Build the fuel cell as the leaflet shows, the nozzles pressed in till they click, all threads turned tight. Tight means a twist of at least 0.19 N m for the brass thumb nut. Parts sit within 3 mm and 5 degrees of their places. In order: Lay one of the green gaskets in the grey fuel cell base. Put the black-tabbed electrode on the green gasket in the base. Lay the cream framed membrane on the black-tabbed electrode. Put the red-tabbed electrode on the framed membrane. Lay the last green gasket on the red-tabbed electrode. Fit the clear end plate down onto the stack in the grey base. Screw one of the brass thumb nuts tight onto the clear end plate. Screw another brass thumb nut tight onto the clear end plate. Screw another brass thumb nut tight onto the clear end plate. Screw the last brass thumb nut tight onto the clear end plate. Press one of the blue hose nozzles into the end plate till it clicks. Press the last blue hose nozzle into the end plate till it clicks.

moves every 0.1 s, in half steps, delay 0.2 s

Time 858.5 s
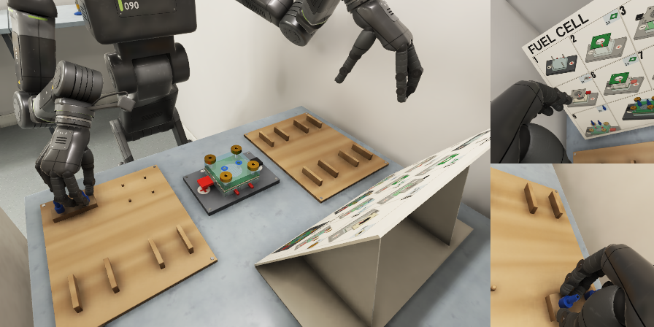C540 R419603348499600491489491401014t515532624i524560626m506563625r490540566l478539560e363593416 L558552373500600500420500560096t515512623i521394624m504394625r487393622l472395602e538543456

Rt500499500i500499499m500495500
Rt500501500i500498499m501500500
Rt501509497i499495498m500498498r500500499l501500499
Rt502516495i498492498m500496497r500500497l501500497
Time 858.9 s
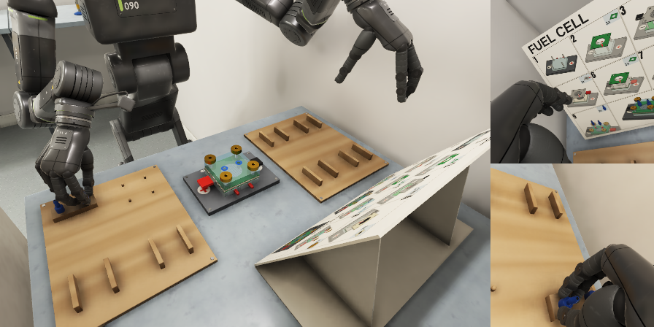C540 R419603348499600491489491401008t515534625i524556626m506558625r490540566l478539560e363593416 L558552373500600500420500560096t515512623i521394624m504394625r487393622l472395602e538543456

Rt502516495i498492498m499494498
Rt501514496m500494498r500500497l501500497
Ri498491497r500500497l501500497
Rm500494497r500500497
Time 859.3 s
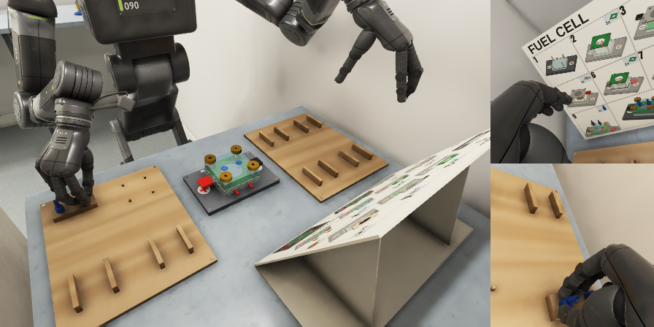C540 R419603348499600491489491401006t515536624i524556626m506559625r490540564l479539558e363593416 L558552373500600500420500560096t515512623i521394624m504394625r487393622l472395602e538543456

Rt502513495i498492497r500500497l500500498
Rr500501497l500500498
R499496502
R499492502r500501498l500501498
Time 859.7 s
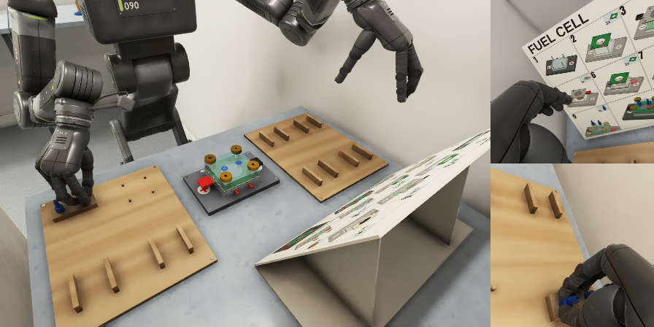C540 R419603348499600491489491401006t515536624i524555626m507558625r490540560l479539555e363593416 L558552373500600500420500560096t515512623i521394624m504394625r487393622l472395602e538543456

R498486503
R499482504
R499466504500498500500r500501498l500501499
R501448503500494500500
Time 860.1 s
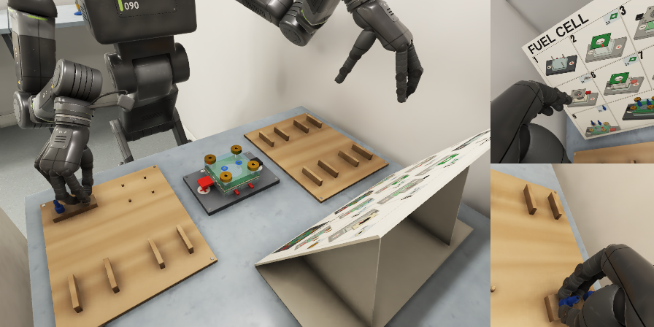C540 R419602349499600491489491401006t515536624i524555626m506558625r490541558l479540552e363593415 L558552373500600500420500560096t515512623i521394624m504394625r487393622l472395602e538543456

R509424504500486500500
R524416507500478500500r499502499l500501499
R554434517500472500500
R583464527500468500500e549492463
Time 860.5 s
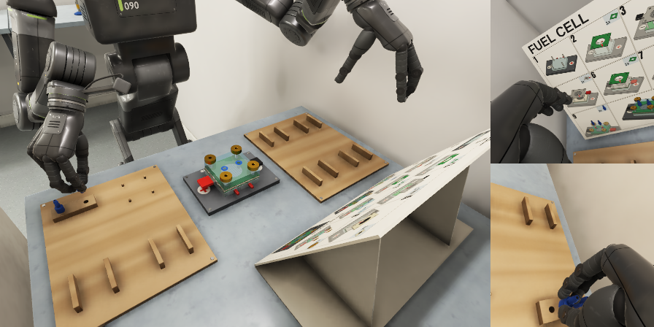C540 R420593349500600491494491401006t515536624i524555626m506558625r490542556l478541551e366592410 L558551373500600500420500560096t515512623i521394624m504394625r487393622l472395602e538543456

R602488535500466500500
R606496535500466500500
R606498535500466500500t502516495i498492497m499494497
R602498535500468500500t503518494i498491496m499493497
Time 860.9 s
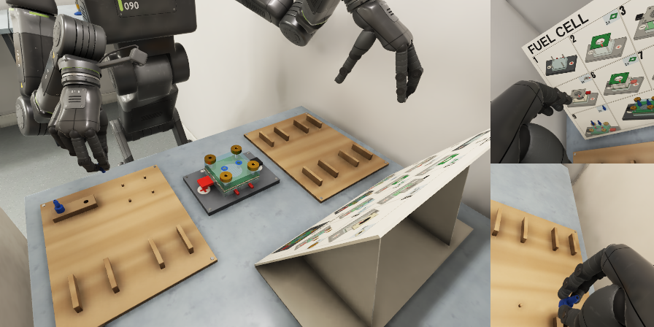C540 R435584353501600491515491401006t515536624i524555626m506558625r490543555l478542550e375590402 L558552373500600500420500560096t515512623i521394624m504394625r487393622l472395602e538543456

R605496534499466497500t503519493i497490496m499492497e549486477
R605496534499466497500t503516494i498491496m500493497e540476462
R605498534501466498500t503518493i498490496m500492496e537468452
R602498535501468498500e540464452
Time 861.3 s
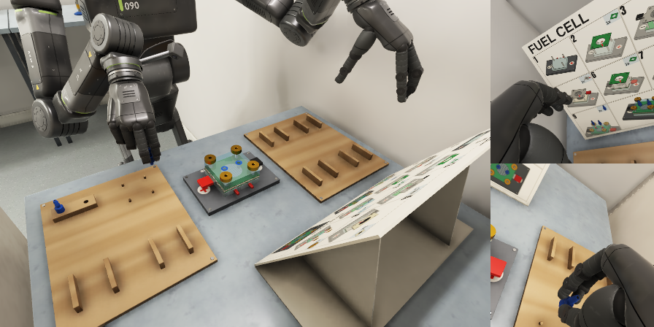C540 R456584360503600492537491408005t515537624i524555626m505558625r490543555l478542550e387589400 L558552373500600500420500560096t515512623i521394624m504394625r487393622l472395602e538543456

R605498534501468498500i497490496e541456443
R605498534501466498500t502518493e541446439
R599500533501468498500e544450453
R590504532501470498500e546466478
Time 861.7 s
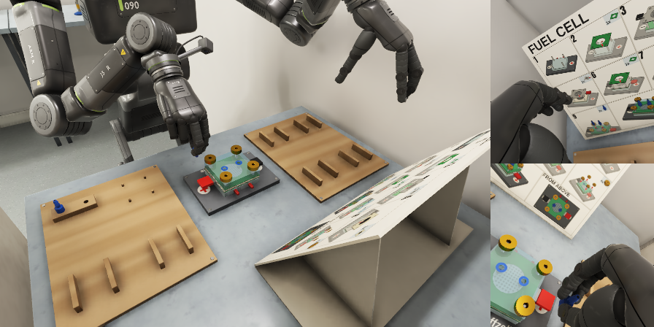C540 R478584367504600492557491418004t516537624i525554625m506558625r490543555l478542550e395581390 L558552373500600500420500560096t515512623i521394624m504394625r487393622l472395602e538543456

R558520522501482498500e526492501
R527532511499492497500
R503526502499498497500
R496510499t501512496i498493497m500494497
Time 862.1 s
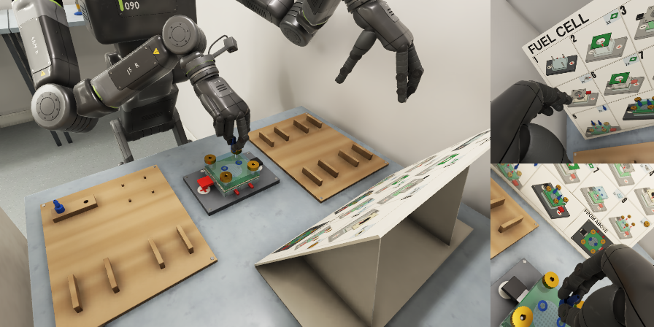C540 R495586373505600494572492431004t516537624i524554625m506558625r490543555l478542550e404574384 L559552373500600500420500560096t515512623i521394624m504394625r487393622l472395602e538543456

hold
hold
hold
hold
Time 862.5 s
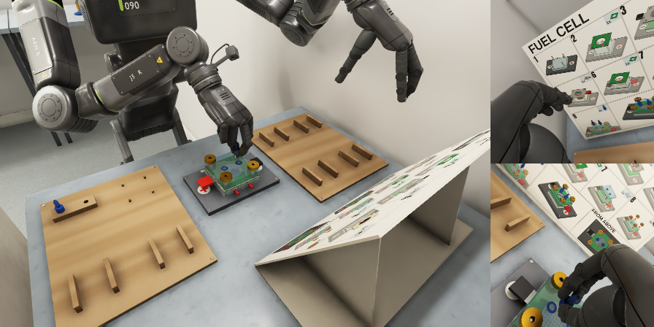C540 R496589373506600494572491432005t515537624i524554625m506558625r490543555l478542550e403576385 L558552373500600500420500560096t515512623i521394624m504394625r487393622l472395602e538543456

R497498501
hold
R498498499
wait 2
R497496501
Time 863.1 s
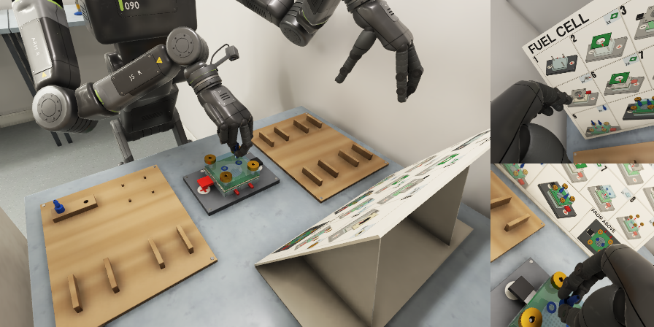C540 R496590373506600494572491431005t515537624i524554625m506558625r490543555l478542550e403576385 L558552373500600500420500560096t515512623i521394624m504394625r487393622l472395602e538543456

hold
R498504503501500498500
R501516506
R503522507501500498500
R501520506501500498500
R498514503501494498500
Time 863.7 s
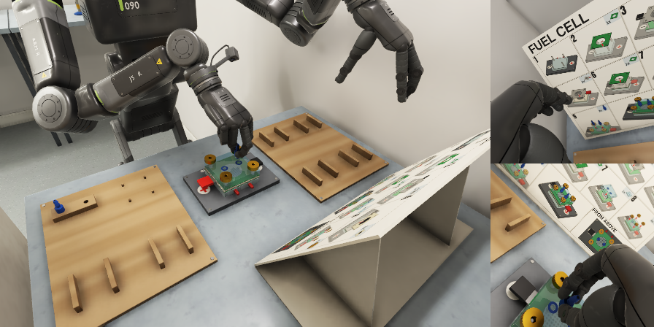C540 R496591373507600494572491431005t515537624i524554625m506558625r490543555l478542550e402576386 L558552373500600500420500560096t515512623i521394624m504394625r487393622l472395602e538543456

R497508501501484498500
R496504499500476500500
R496506499500470500500t500513495
R496506499500474500500t500515494i497492497m500493497
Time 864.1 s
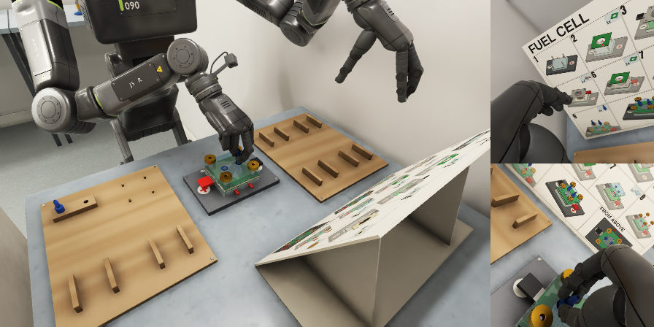C540 R497594374508600495575491435005t515537624i524554625m506558624r490543555l478542550e401577386 L559552373500600500420500560096t515512623i521394624m504394625r487393622l472395602e538543456

Rt501517494i497491497m500492497
R497504501500496500500t501518493i497490496m500491496
hold
hold
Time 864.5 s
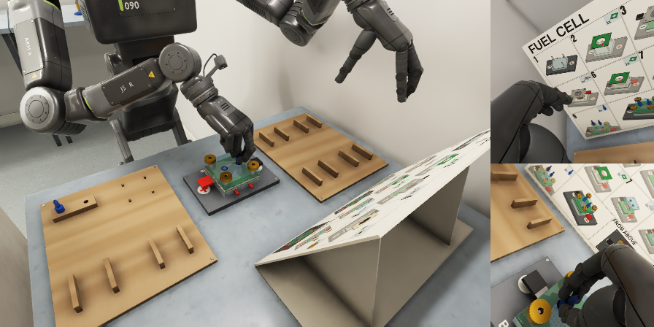C540 R497594374509600496585490448005t515537624i524555625m506559624r490543555l478542550e397576384 L558552373500600500420500560096t515512623i521394624m504394625r487393622l472395602e538543456

R496508499500484500500t502522491i498488495m500489495
R496512499500468500500
R494514498502458501500t503523491i497488495m500488495
R493516500502458501500
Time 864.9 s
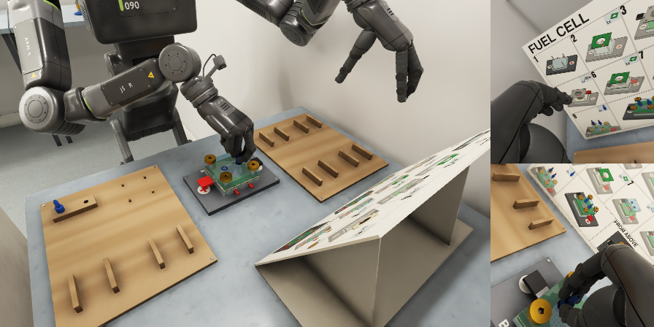C540 R497595374509599496587490451004t514537624i524554625m506559624r490543555l478542550e397576383 L558552373500600500420500560096t515512623i521394624m504394625r487393622l472395602e538543456

R493518500502458501500
R494520501501458503500
R494520501501458503500
R494518501501458503500
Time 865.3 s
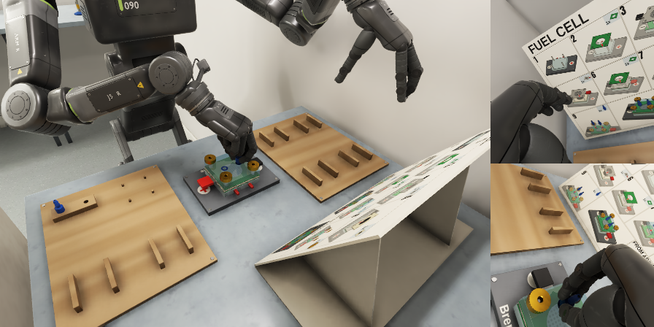C540 R496595373511599499597489477004t515538624i524554625m506559625r490543555l478542550e393572378 L558552373500600500420500560096t515512623i521394624m504394625r487393622l472395602e538543456

R494518498502456501500
R494518498501456503500
R496518499501458503500
R496518499501458503500
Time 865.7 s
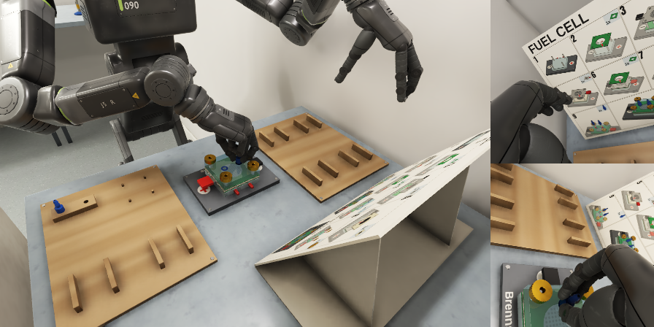C540 R496596373511599502599489506004t515538624i524554625m506559625r490543555l478542550e392568374 L558551373500600500420500560096t515512623i521394624m504394625r487393622l472395602e538543456

R496514499501456503500
R496512499499460502500
R496510502500474500500
R496510502502488501500
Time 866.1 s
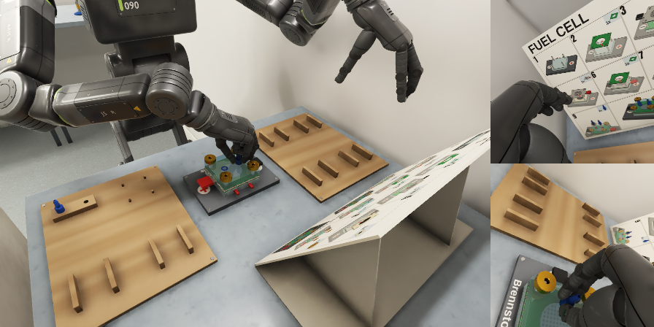C540 R496596373509599505593490535004t515538624i524554625m506559625r490543555l478542550e395564372 L558552373500600500420500560096t515512623i521394624m504394625r487393622l472395602e538543456

hold
hold
hold
R496502502
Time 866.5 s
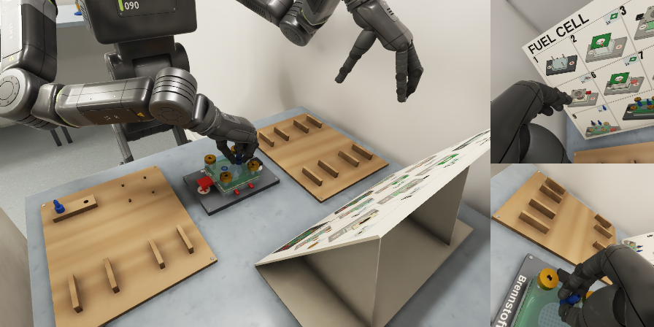C540 R496596373509599506589489545004t515538624i524554625m506559625r490543555l478542550e397563372 L558551373500600500420500560096t515512623i521394624m504394625r487393622l472395602e538543456

R498496503
R498494503
hold
hold
Rt502517493i498491496m499490495
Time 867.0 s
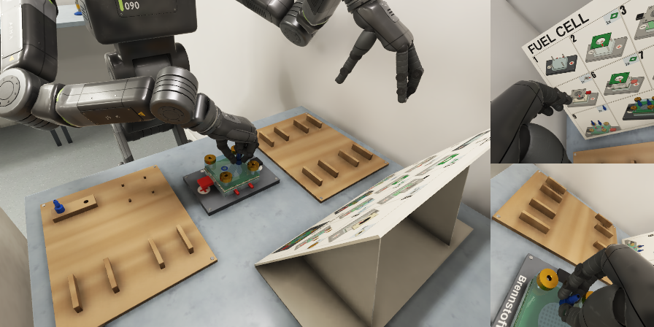C540 R496596373508599506589490545004t515538624i524554625m506559625r490543555l478542550e398563372 L559552373500600500420500560096t515512623i521394624m504394625r487393622l472395602e538543456

Rt501506498i499497499m500496498
Rt500499500i500501500m500501500
Rt500499500i500501500
Rt500498500i500502500m500502500
R499496502t500498500i500502500m500502500
Rt500495500i500507500m500505500r500499501l500499501
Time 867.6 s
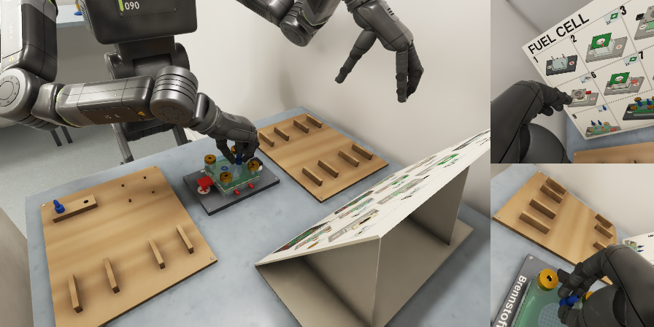C540 R496596373508599506589490545008t515535624i525556626m506561625r490543555l478542550e397563372 L558552373500600500420500560096t515512623i521394624m504394625r487393622l472395602e538543456

Rt500494500i499508500m500506500r500499502l501497503
Rt500496500m500503500r500498506l500499504
Rm500499500r500499504l501499503
Rr500499506l501499505
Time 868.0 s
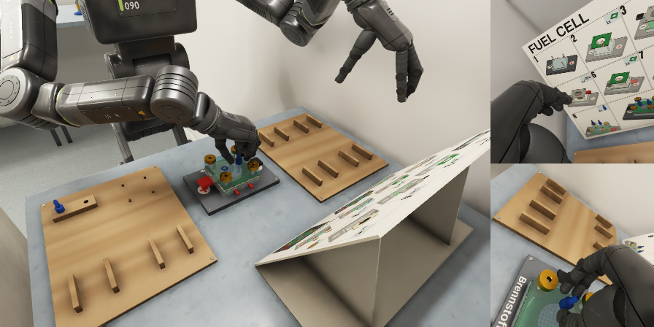C540 R496596373508599506589490545020t515530624i524563626m506566625r490542557l478540552e398563371 L558552373500600500420500560096t515512623i521394624m504394625r487393622l472395602e538543456

Rr500499505l501499504
Rl500500504
Rl500500502
Rr500500501
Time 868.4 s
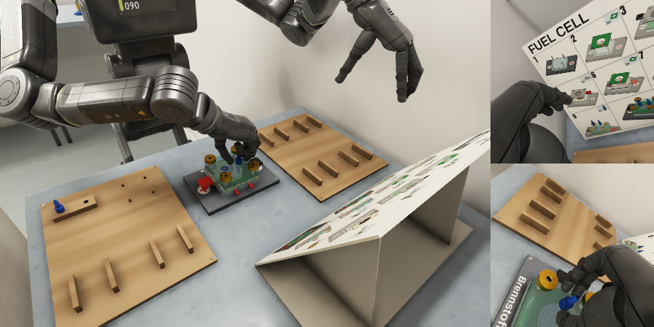C540 R496596373508599506589490545021t515529624i524565626m506565625r490540564l479539558e398563372 L558552373500600500420500560096t515512623i521394624m504394625r487393622l472395602e538543456

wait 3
Re509518516
Re514532529
Re520538535
Re519530532
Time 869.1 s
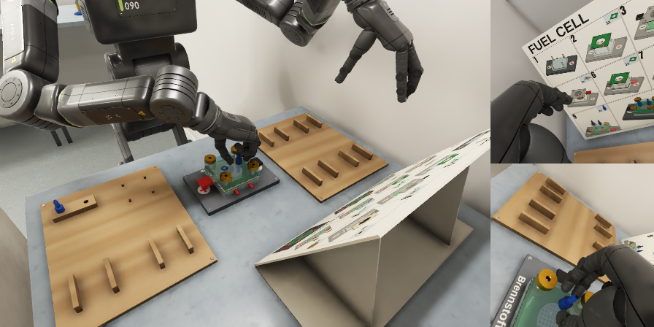C540 R496596373508599506589490545021t515529624i524565626m506565625r490540566l478539559e398564372 L558552373500600500420500560096t515512623i521394624m504394625r487393622l472395602e538543456

hold
R497498501
hold
hold
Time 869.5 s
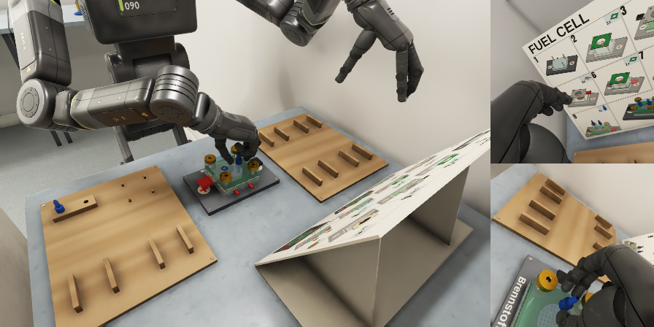C540 R496596373508599506589490545021t515529624i524565626m506565625r490540566l478539559e401570378 L558552373500600500420500560096t515512623i521394624m504394625r487393622l472395602e538543456

hold
R499472502t500498500i500502500m500502500
R497448501500502500500
R486438495498508499500i500501500
R473448494500518500500
R457468488500530500500
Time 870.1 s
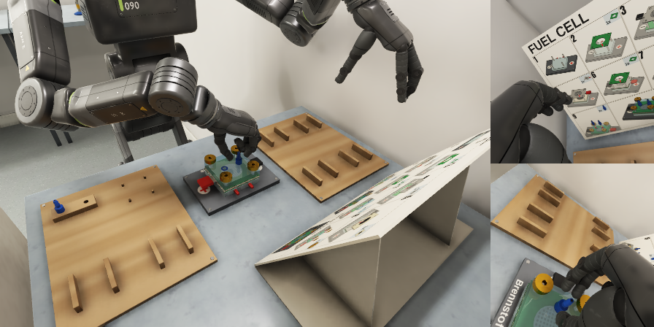C540 R496591373508599506589490545023t515528624i524566626m506566625r490540566l478539559e402568377 L558552373500600500420500560096t515512623i521394624m504394625r487393622l472395602e538543456

R446490483500538500500
R440502481500540500500
R440504481500542500500
R442504483501542503500e443524517
